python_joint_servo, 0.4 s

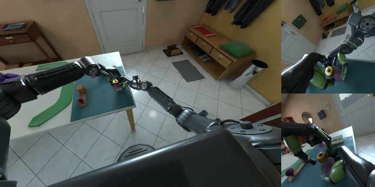R joints 26 15 -33 79 75 -31 21, 561 24 42, 0 92 -40, 100 3 7, 45, tips 15 15 124, 21 74 125, 4 76 125, -12 76 121, -28 71 109. L joints 83 27 -95 87 71 -46 20, 559 20 92, 2 0 -100, -70 72 -1, 41, tips 15 -19 124, 24 -75 125, 6 -75 125, -10 -40 63, -22 -40 57. Torso joints 412. Base. Camera 92 -20 568, 56 -16 -81, -28 -96 0
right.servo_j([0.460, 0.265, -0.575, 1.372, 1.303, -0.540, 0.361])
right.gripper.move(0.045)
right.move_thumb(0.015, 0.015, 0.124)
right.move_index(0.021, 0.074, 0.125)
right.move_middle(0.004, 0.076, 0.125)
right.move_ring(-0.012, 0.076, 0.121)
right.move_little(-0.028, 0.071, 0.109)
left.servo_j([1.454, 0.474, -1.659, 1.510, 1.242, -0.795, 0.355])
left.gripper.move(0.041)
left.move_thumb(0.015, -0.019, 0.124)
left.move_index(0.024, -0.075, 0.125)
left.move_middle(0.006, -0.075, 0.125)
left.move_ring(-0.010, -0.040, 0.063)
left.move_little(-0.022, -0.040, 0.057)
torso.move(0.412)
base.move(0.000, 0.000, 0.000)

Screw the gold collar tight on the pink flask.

right.servo_j([0.460, 0.265, -0.577, 1.364, 1.301, -0.543, 0.361])
right.gripper.move(0.031)
right.move_thumb(0.015, 0.058, 0.110)
right.move_index(0.020, 0.052, 0.119)
right.move_middle(0.005, 0.061, 0.120)
right.move_ring(-0.012, 0.072, 0.121)
left.servo_j([1.438, 0.359, -1.655, 1.595, 0.799, -1.220, 1.306])
left.move_thumb(0.014, -0.018, 0.124)
left.move_ring(-0.010, -0.040, 0.066)
left.move_little(-0.022, -0.040, 0.059)
